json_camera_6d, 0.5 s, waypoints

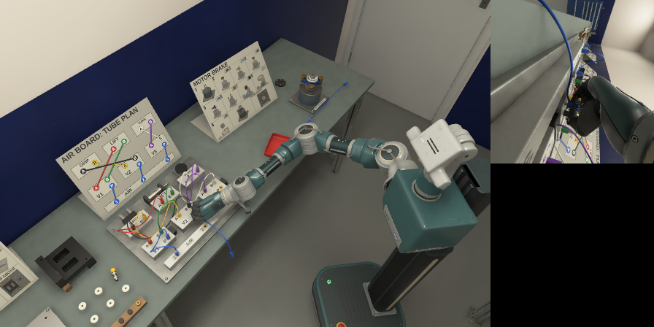R -197 175 1416, -78 2 62, -45 67 -59, 0, tips 14 36 107, 18 57 110, 6 45 62, -10 43 56, -22 42 50. Base. Camera 2100, 0 -62 -79
{"arm": {"position": [-0.197, 0.175, 1.416], "rotation": [0.426, 0.744, 0.515, -0.450, 0.668, -0.592], "gripper": 0.000, "thumb": [0.014, 0.036, 0.107], "index": [0.018, 0.057, 0.110], "middle": [0.006, 0.045, 0.062], "ring": [-0.010, 0.043, 0.056], "little": [-0.022, 0.042, 0.050]}, "base": [0.000, 0.000, 0.000]}

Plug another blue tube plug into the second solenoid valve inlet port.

{"arm": {"position": [-0.193, 0.186, 1.429], "rotation": [0.432, 0.747, 0.505, -0.442, 0.664, -0.603], "gripper": 0.000, "thumb": [0.020, 0.055, 0.094], "index": [0.023, 0.036, 0.095], "middle": [0.007, 0.045, 0.063], "ring": [-0.010, 0.044, 0.055], "little": [-0.021, 0.042, 0.051]}, "base": [0.000, 0.000, 0.000]}
